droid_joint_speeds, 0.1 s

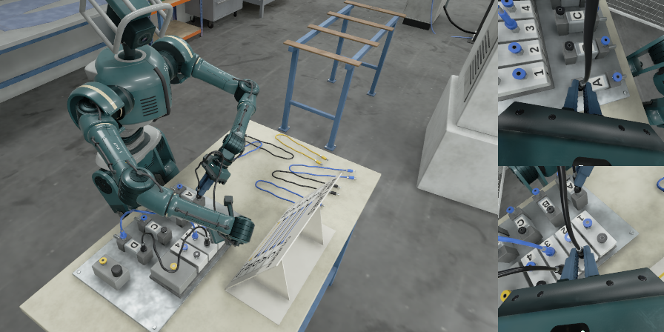R joints 81 34 -100 49 127 -102 -131, 484 -248 100, -55 41 -73, 59 81 1, 12. L joints 72 13 -91 90 103 -61 -55, 348 -115 94, -35 -51 -78, -83 56 1, 11. Torso joints 456. Base. Camera 821 -922 1038, -26 70 -66, 92 40 6

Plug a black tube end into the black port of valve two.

[-0.07, -0.04, 0.01, -0.09, -0.03, 0.03, -0.06, 1.00, -0.07, -0.02, -0.03, -0.05, -0.04, 0.03, -0.04, 1.00, 0.000, 0.000, 0.000, 0.00]
